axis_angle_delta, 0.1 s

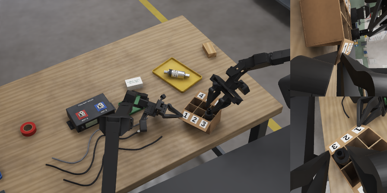R 318 -62 124, -3 67 -74, 100 6 1, 30. L 385 35 60, -64 -72 -28, -53 14 83, 6. Camera -597 593 1357, 64 -27 -72, -44 -90 -5

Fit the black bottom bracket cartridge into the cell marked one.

right position: 0.1 0.1 -0.7; rotation: 0.26 0.62 -0.74 0.3
left rotation: -0.53 -0.73 -0.43 0.1; gripper: 0.2
